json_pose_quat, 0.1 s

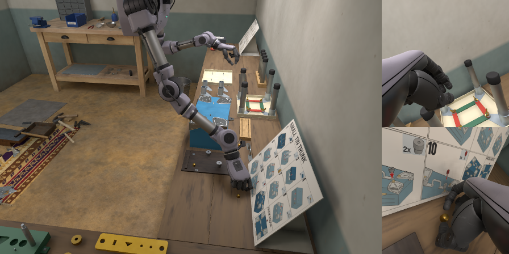R 492 -484 797, 1 0 -100, 57 -82 0, 13, tips 16 26 108, 23 65 109, 5 44 75, -11 40 67, -27 38 60. L 440 258 1083, 41 -28 -87, -90 4 -44, 7, tips 15 -36 124, 21 -58 126, 5 -58 125, -11 -40 66, -27 -38 60. Base. Camera 388 -1298 1623, -11 83 -55, 99 13 0
{"right": {"position": [0.492, -0.484, 0.797], "rotation": [0.000, 0.955, 0.298, 0.003], "gripper": 0.013, "thumb": [0.016, 0.026, 0.108], "index": [0.023, 0.065, 0.109], "middle": [0.005, 0.044, 0.075], "ring": [-0.011, 0.040, 0.067], "little": [-0.027, 0.038, 0.060]}, "left": {"position": [0.440, 0.258, 1.083], "rotation": [0.064, -0.644, 0.720, -0.250], "gripper": 0.007, "thumb": [0.015, -0.036, 0.124], "index": [0.021, -0.058, 0.126], "middle": [0.005, -0.058, 0.125], "ring": [-0.011, -0.040, 0.066], "little": [-0.027, -0.038, 0.060]}, "base": [0.000, 0.000, 0.000]}

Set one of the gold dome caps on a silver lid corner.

{"right": {"position": [0.491, -0.483, 0.794], "rotation": [-0.001, 0.955, 0.297, 0.002], "gripper": 0.008, "thumb": [0.016, 0.031, 0.109], "index": [0.023, 0.061, 0.110], "middle": [0.005, 0.043, 0.074], "ring": [-0.011, 0.040, 0.066], "little": [-0.027, 0.037, 0.060]}, "left": {"middle": [0.005, -0.057, 0.125], "little": [-0.027, -0.038, 0.059]}}
